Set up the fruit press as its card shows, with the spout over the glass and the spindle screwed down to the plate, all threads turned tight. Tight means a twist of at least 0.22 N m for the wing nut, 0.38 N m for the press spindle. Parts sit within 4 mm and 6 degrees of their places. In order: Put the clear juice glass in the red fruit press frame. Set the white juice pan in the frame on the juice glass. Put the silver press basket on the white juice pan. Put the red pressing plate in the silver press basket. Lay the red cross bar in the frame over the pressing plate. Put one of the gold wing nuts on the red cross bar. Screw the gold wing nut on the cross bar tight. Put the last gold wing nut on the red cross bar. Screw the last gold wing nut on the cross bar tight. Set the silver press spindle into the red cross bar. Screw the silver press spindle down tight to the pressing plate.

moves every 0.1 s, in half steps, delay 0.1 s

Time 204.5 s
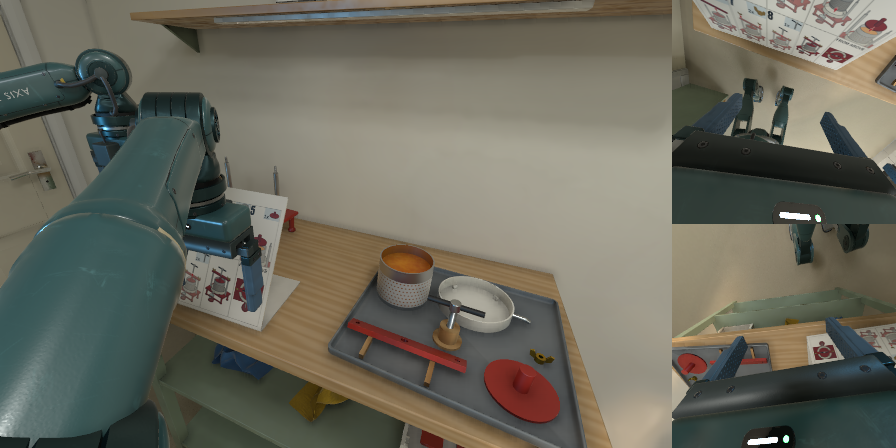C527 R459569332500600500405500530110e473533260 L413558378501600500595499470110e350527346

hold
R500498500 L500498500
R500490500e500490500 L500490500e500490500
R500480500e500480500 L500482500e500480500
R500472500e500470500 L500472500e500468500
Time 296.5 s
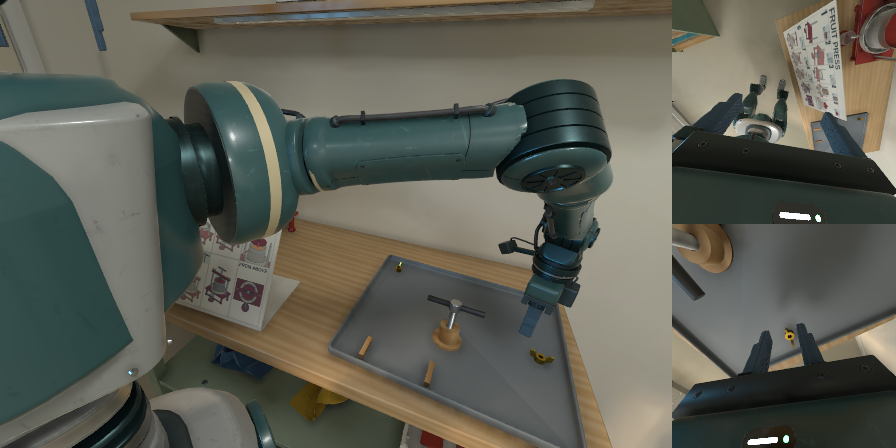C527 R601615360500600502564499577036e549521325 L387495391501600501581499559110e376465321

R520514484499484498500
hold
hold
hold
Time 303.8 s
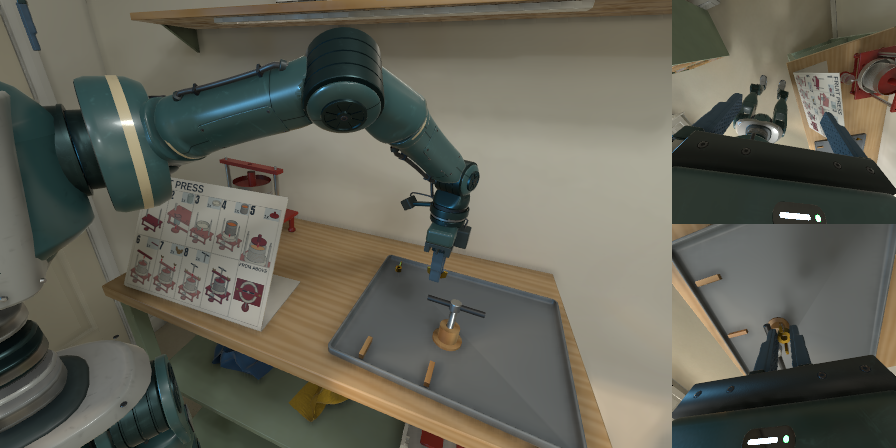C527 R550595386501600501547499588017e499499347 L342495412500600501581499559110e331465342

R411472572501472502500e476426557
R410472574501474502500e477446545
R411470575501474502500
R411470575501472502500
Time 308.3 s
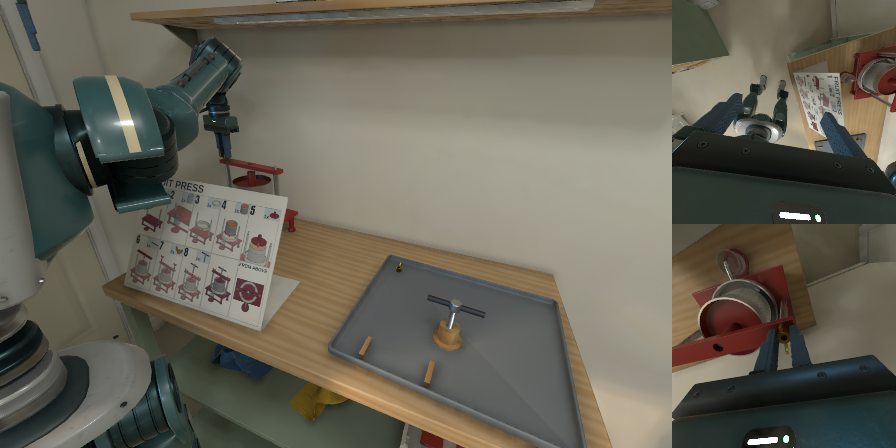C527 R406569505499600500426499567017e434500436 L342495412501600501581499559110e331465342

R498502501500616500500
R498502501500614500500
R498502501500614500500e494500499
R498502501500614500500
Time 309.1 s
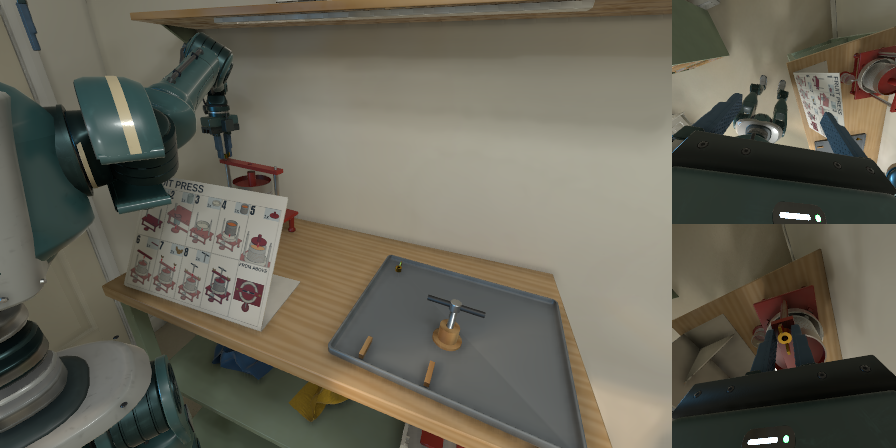C527 R405569505499600500557501582031e432500436 L342495412501600501581499559110e331465342

hold
hold
R499498498
R497488488
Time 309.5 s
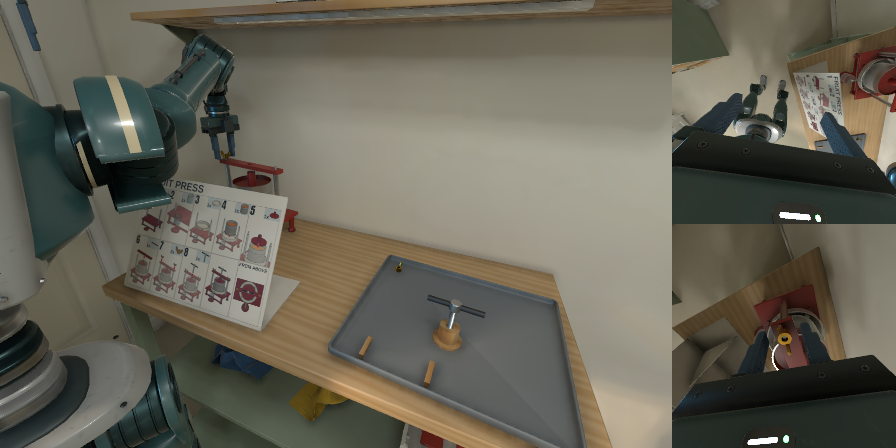C527 R405569505499600500558500582046e432499436 L342495412501600501581499559110e331465342

R496478476
R506480467500492500500e542472483
R517492462500486500500e555476482
R514500464500484500500
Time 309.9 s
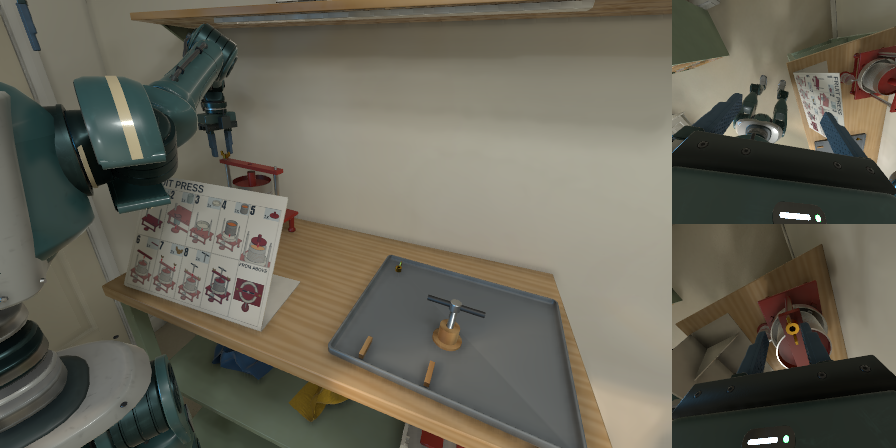C527 R406566500499600500555500584046e439494432 L342495412501600501581499559110e331465342

R500502468500482500500
R483502478498482501500
R470500489497482499500
R463500503499482498500
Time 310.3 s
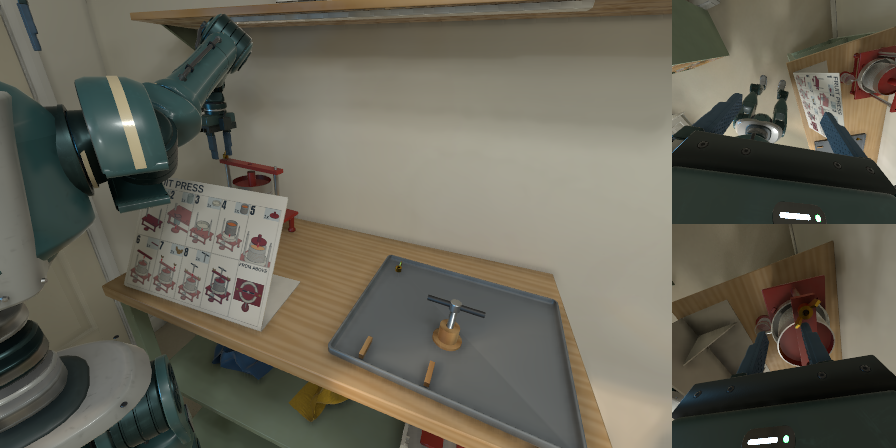C527 R406566495499600501544500590046e442492431 L342495412501600501581499559110e331465342

R462500516500482500500
R465500526499482503500
R468500531499480503500
R496502529500482500500
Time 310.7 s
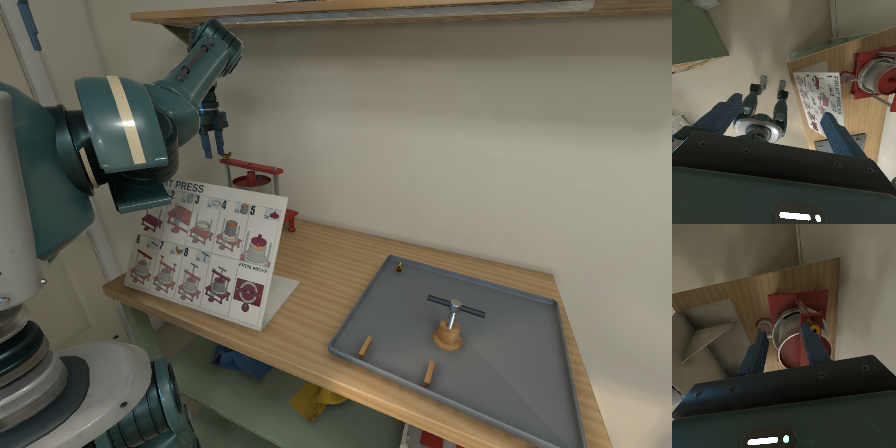C527 R399566498500600500532500595046e434496434 L342495412500600501581499559110e331465342

R515500526501482502500
R533500516501482502500
R543502507500482500500
R549502493502482499500
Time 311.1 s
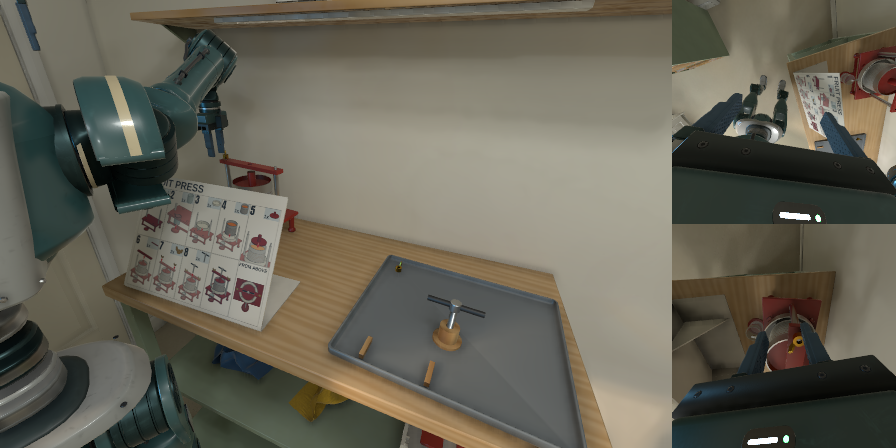C527 R402566502499600500519500598046e436498435 L342495412501600501581499559110e331465342

R551502482502484499500
R540500473500484500500
R523500470499484498500
R502500472499484498500
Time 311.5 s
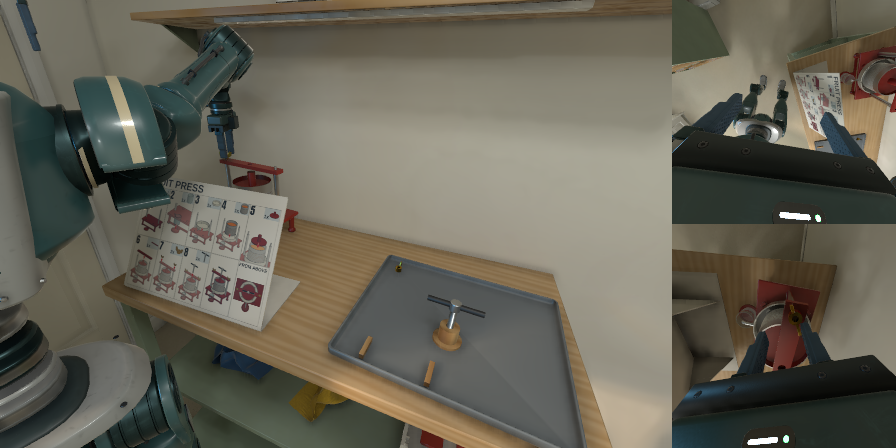C527 R411566499499600501507499600046e445495432 L342495412501600501581499559110e331465342

R483500475500482500500
R470500484500482500500
R459500494498482501500
R458500507498482501500
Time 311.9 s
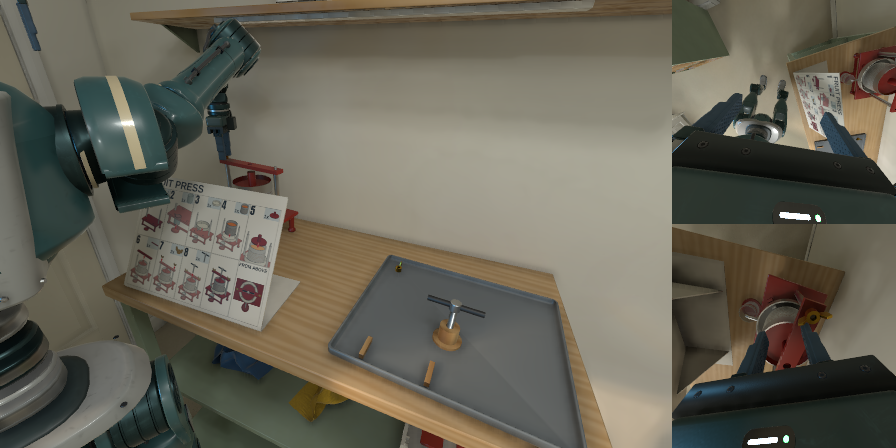C527 R408566495500600501494499600046e445493431 L342495412500600501581499559110e331465342

R460500515500482500500
R477500523500482500500
R496500529500482500500
R516500530500482500500
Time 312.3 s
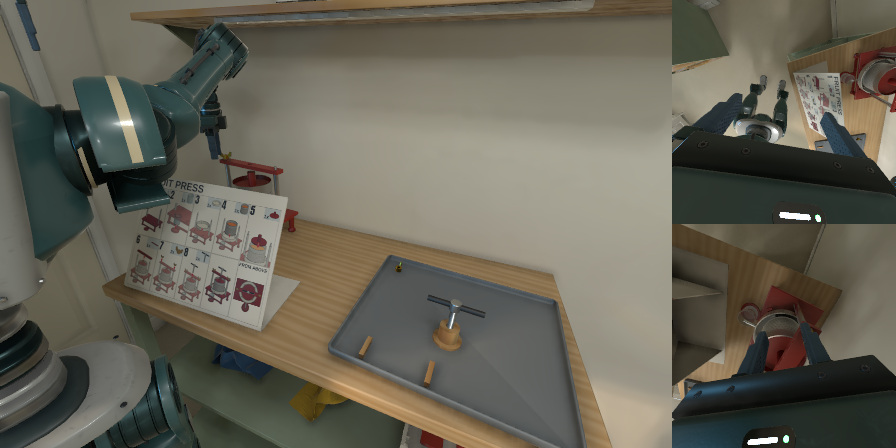C527 R402566498500600500481500598045e438496434 L342495412501600501581499559110e331465342

R531500525500482500500
R543502517501484502500
R550502510500486500500
R539502505500490500500
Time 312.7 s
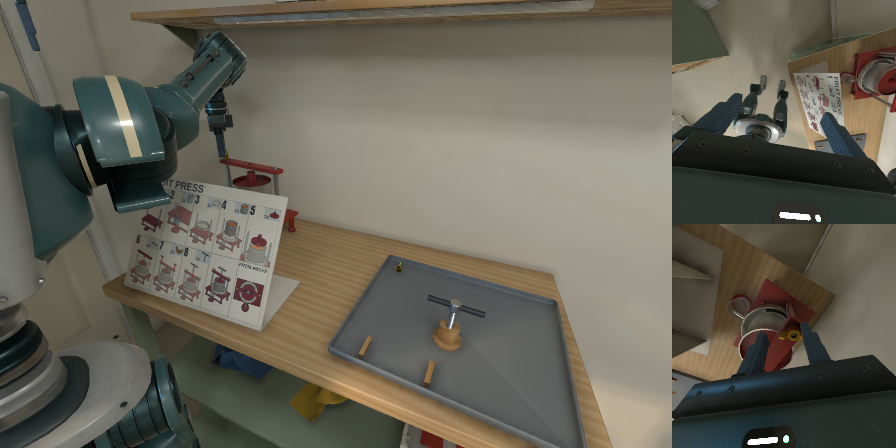C527 R407566502499600500469499595046e441499435 L342495412501600501581499559110e331465342

hold
hold
hold
hold
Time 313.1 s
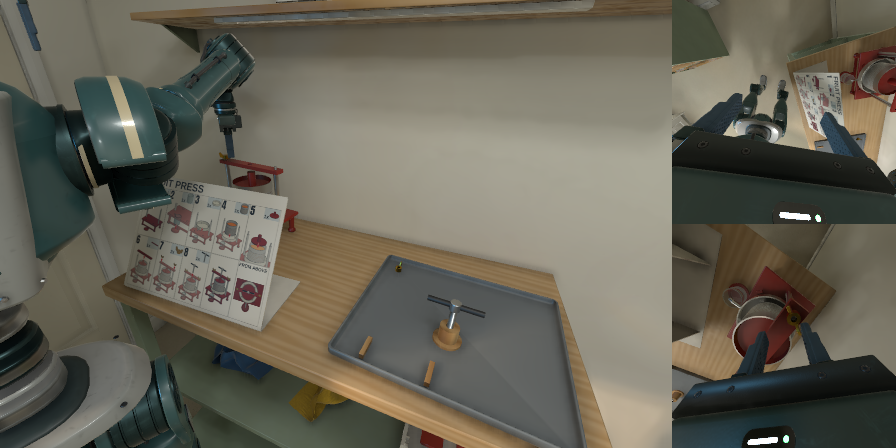C527 R411566503499600500466499594046e442499434 L342495412501600501581499559110e331465342

R514500493500494500500
R526500485500486500500
R521500478499484498500
R505500472499482498500
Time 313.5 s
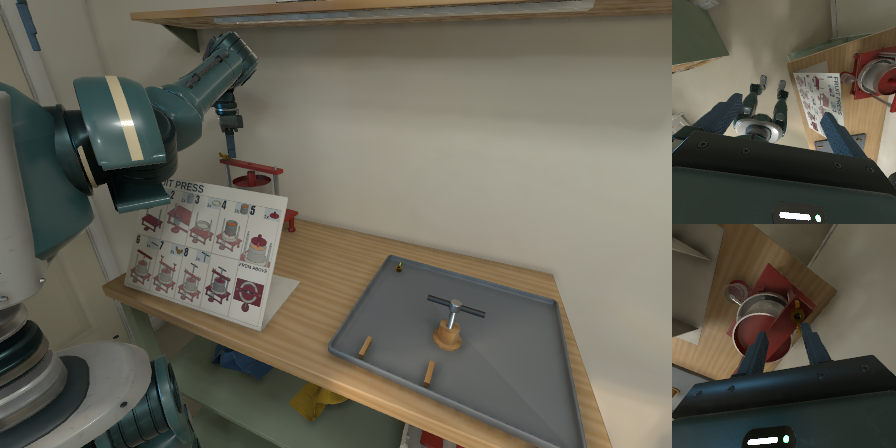C527 R414566501499600501460499592046e447498433 L342495412501600501581499559110e331465342

R487500470500482500500
R470500474500482500500
R463500484500482500500
R457500493498482501500
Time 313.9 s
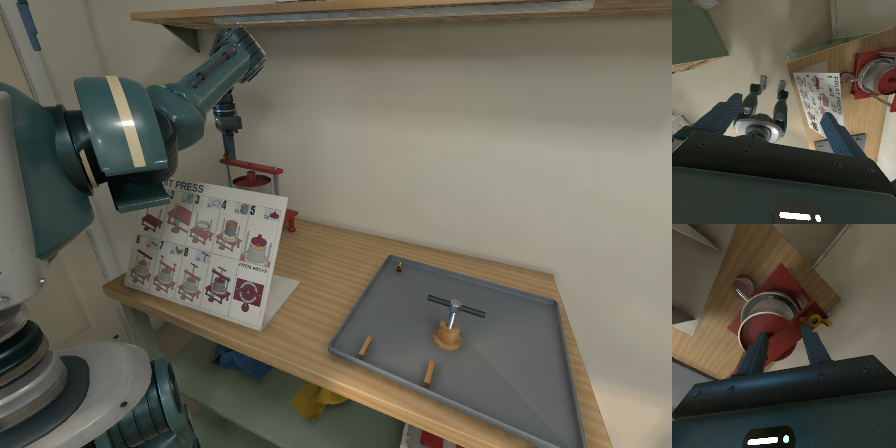C527 R412566496500600501449499586046e448496431 L343495412500600501581499559110e331465342

R464498508500482500500
R477500520500482500500
R493500529500482500500
R509500535500482500500
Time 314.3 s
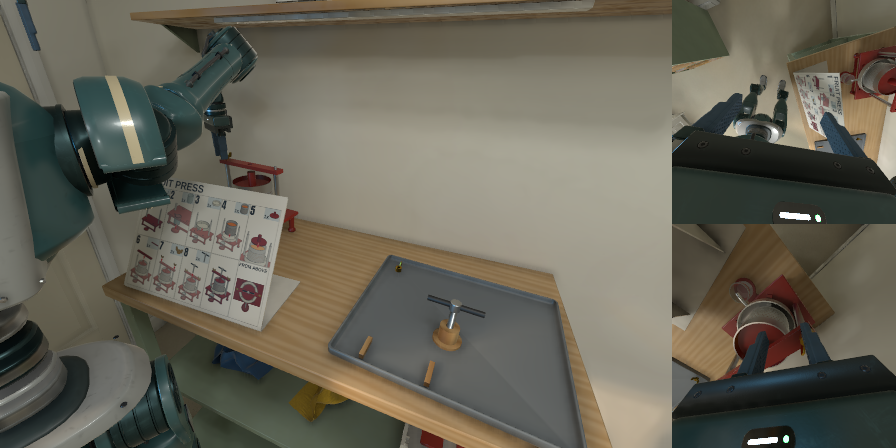C527 R405566498500600500438500578046e442498434 L342495412500600501581499559110e331465342

R525500536501482502500
R538500535501482502500
R547502523502484499500
R546502510502484499500
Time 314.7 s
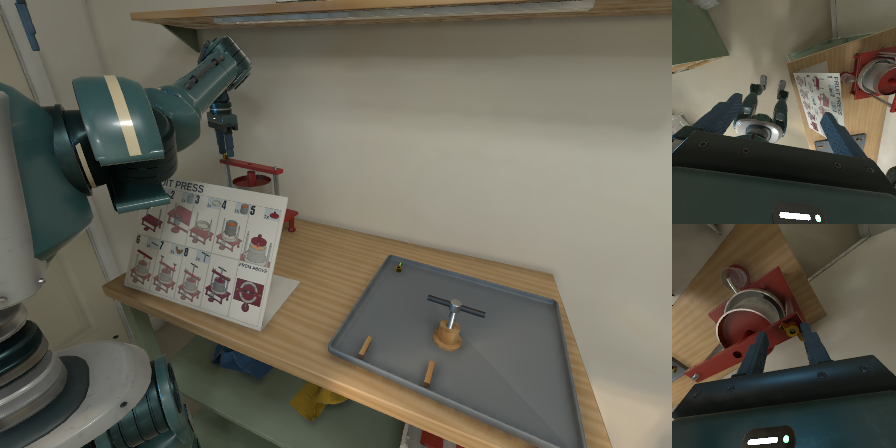C527 R410566504499600500428499569046e441502435 L342495412501600501581499559110e331465342

R535500495500484500500
R524500481499484498500
R506500469499482498500
R489500466500482500500
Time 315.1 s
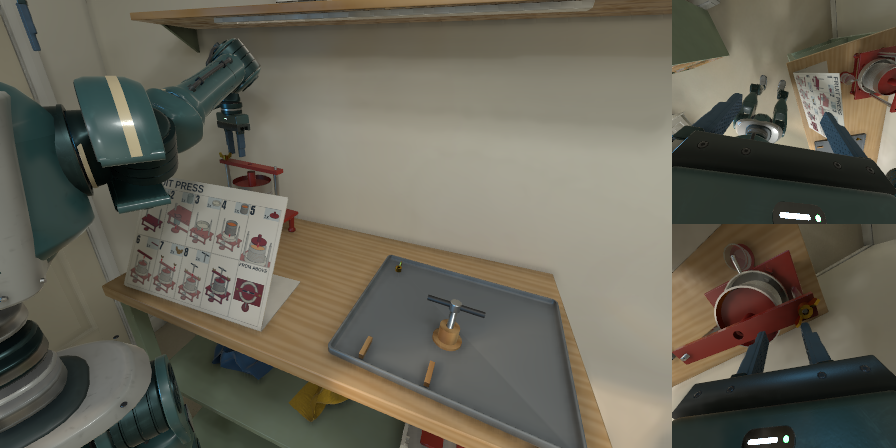C527 R417566503499600501420499560046e448500433 L342495412501600501581499559110e331465342

R476500468500482500500
R468500471497482499500
R464500486498482501500
R468500503500482500500
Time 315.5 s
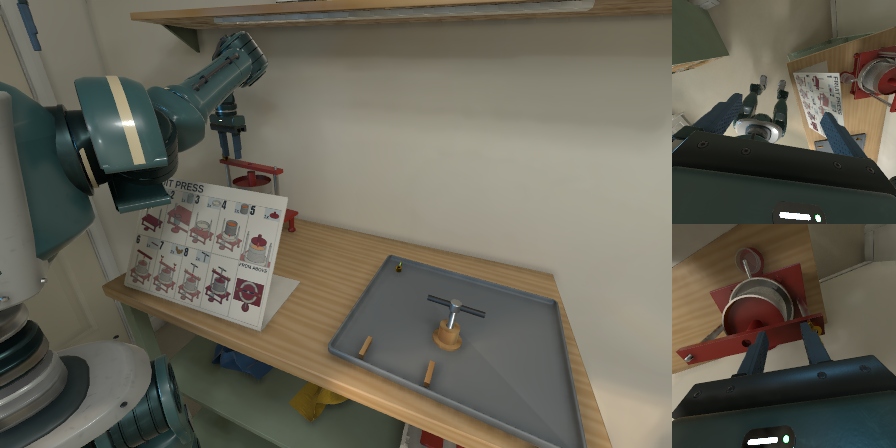C527 R412567497500600500413500549046e449498432 L342495412501600501581499559110e331465342

R476500519500482500500
R485500532500482500500
R500500543501482502500
R510502544501484502495
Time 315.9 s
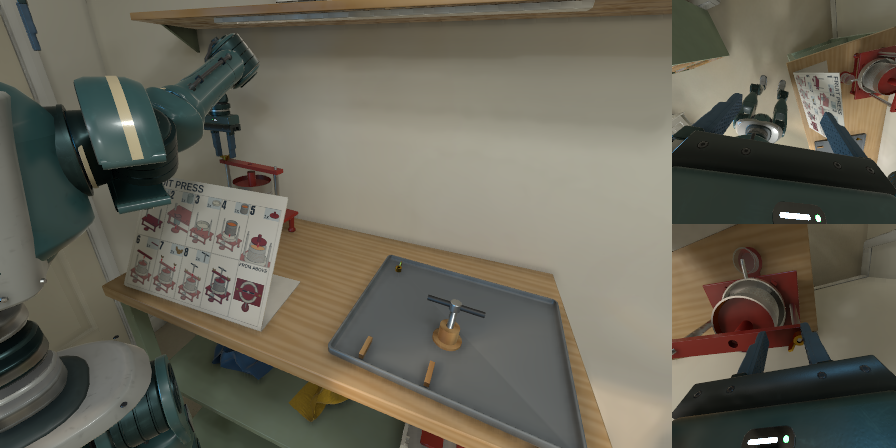C527 R408567501500600500407500537046e442501435 L342495412500600501581499559110e331465342

R499506527
R480512509500498500491
R479514497
R492512498502500499466
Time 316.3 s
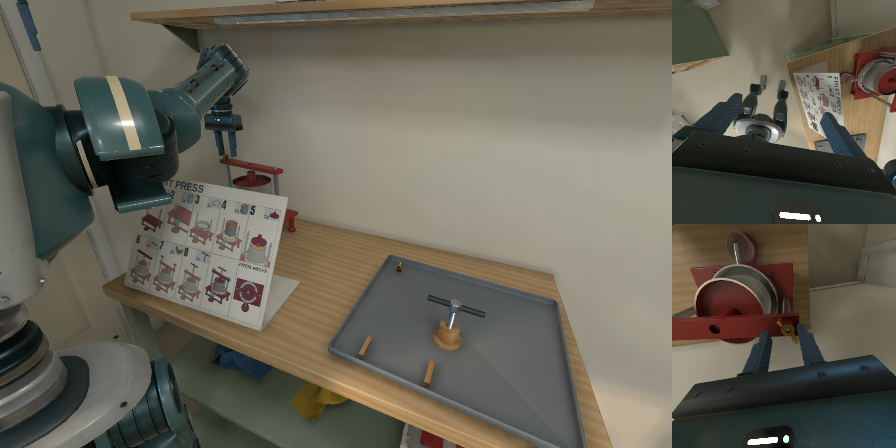C527 R406568505499600500405499532034e437504437 L342495412500600501581499559110e331465342

R500508500
R500504500500500500500
hold
R500502500500506500500
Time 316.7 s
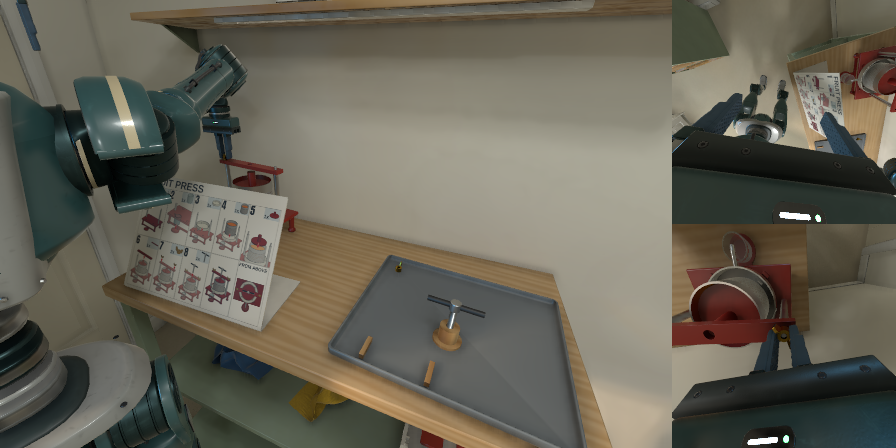C527 R406570505499600500405499532016e437504437 L342495412500600501581499559110e331465342

R500502500500542500500
R500502500500582500500
R498502501500600500500e497502499
R498502501501598502500
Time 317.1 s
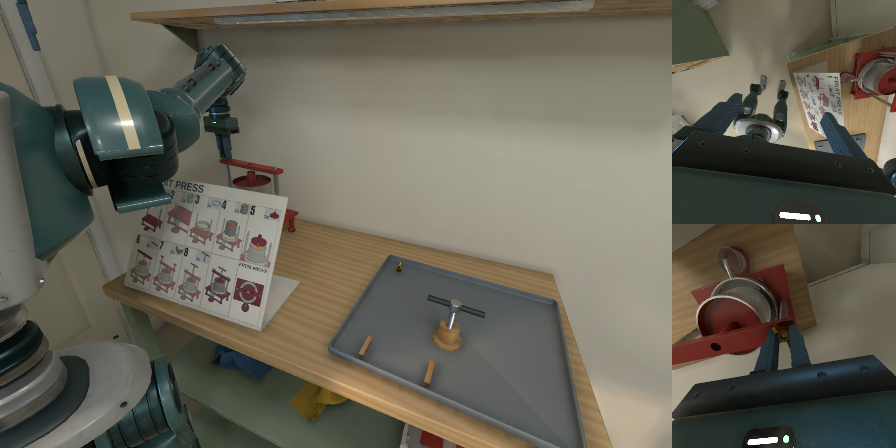C527 R406570505500600500425500566016e437504437 L342495412501600501581499559110e331465342

R498502501501592502500
R498502501501586502500
R498502501500578500500
R498502501500566500500
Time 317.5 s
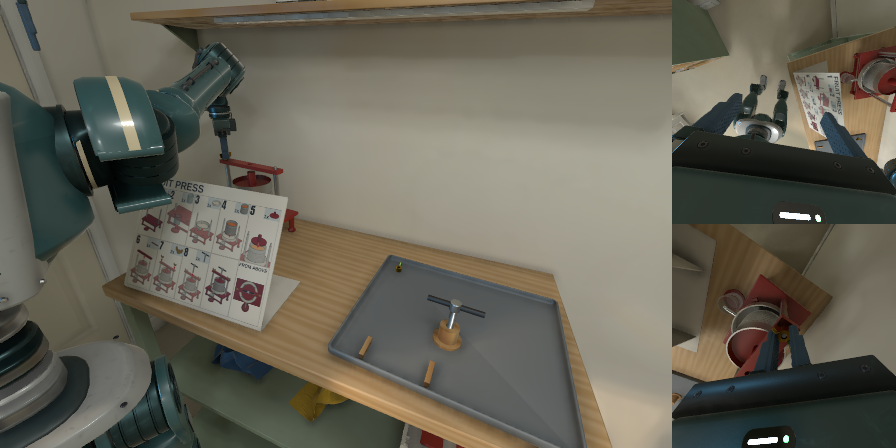C527 R406570505499600500479500598016e436503437 L342495412501600501581499559110e331465342

R500502500500542500500
hold
R500502500500508500500
hold
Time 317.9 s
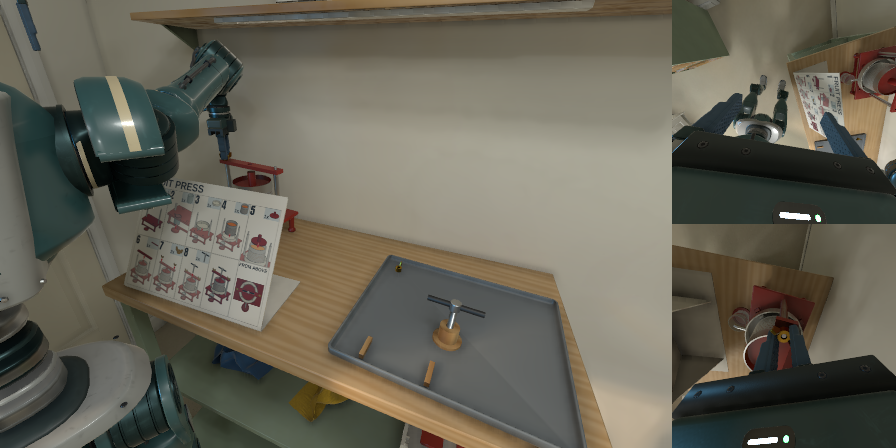C527 R406570505499600500501500600017e435502436 L342495412501600501581499559110e331465342

R498502501500506500523
hold
hold
hold
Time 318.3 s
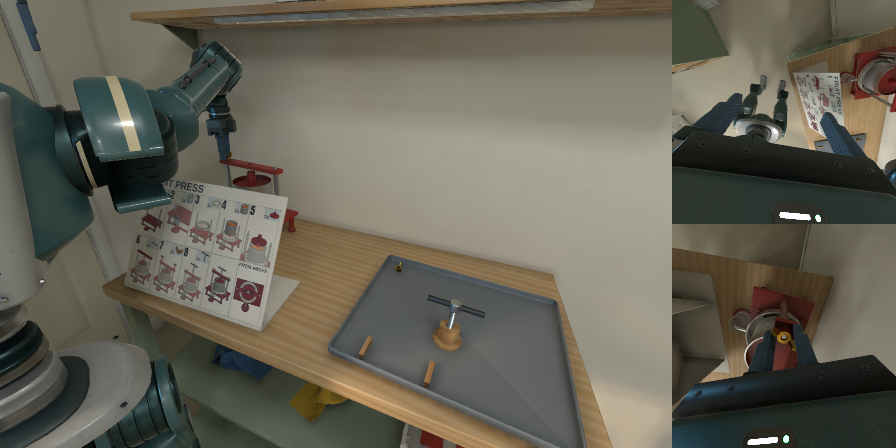C527 R406570505499600500503500600035e435502437 L342495412501600501581499559110e331465342

hold
hold
R500494500
R500472500
R506448498500502500500
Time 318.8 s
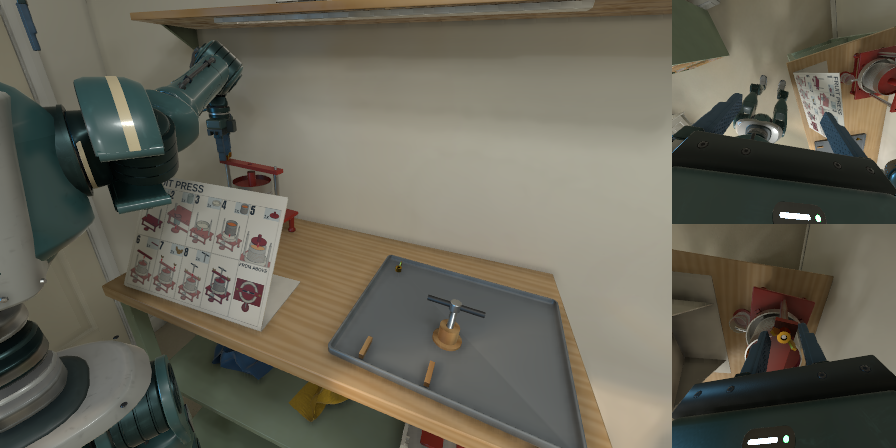C527 R406569505499600500504500600040e435501436 L342495412501600501581499559110e331465342

R527434486500512500500
R556438472500524500497
R584466457500536500500
R604498446500544500500
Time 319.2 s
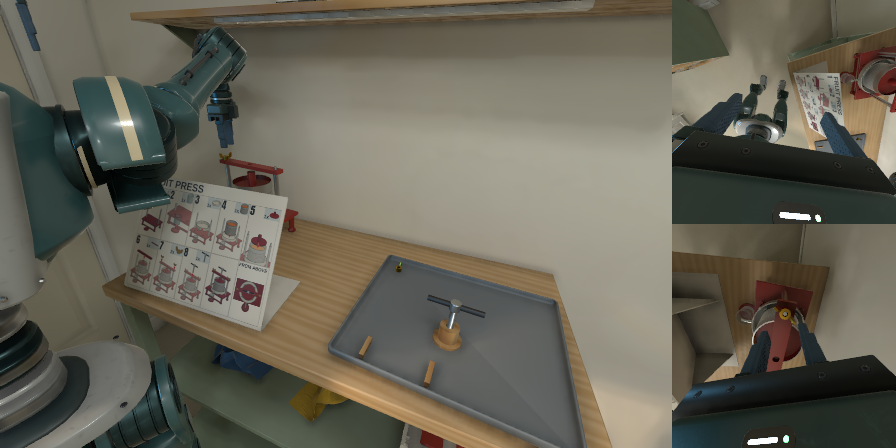C527 R414556501499600501516499599037e446493431 L342495412501600501581499559110e331465342

R611514443500548500500
R611516443498548501500
R610516442498548501500
R610516442499550498500
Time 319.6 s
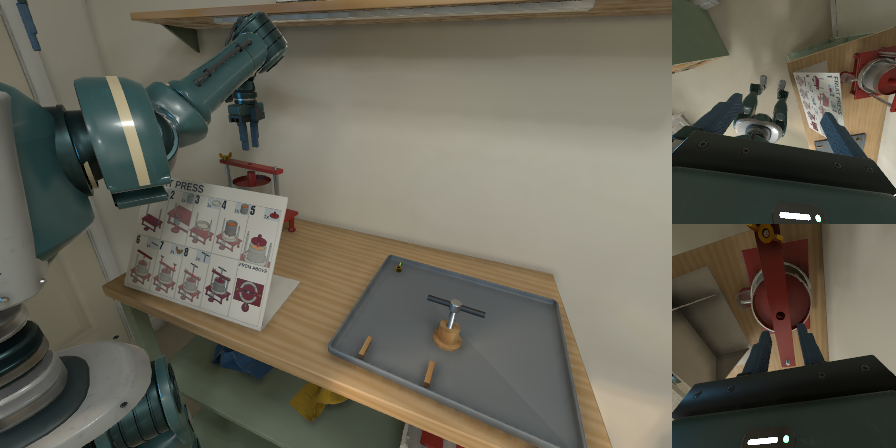C527 R438558490499600501549499587037e470492419 L342495412501600501581499559110e331465342

R609520443499550498500
R609526443499548498500
R608536446499546498500
R607544447499546498500
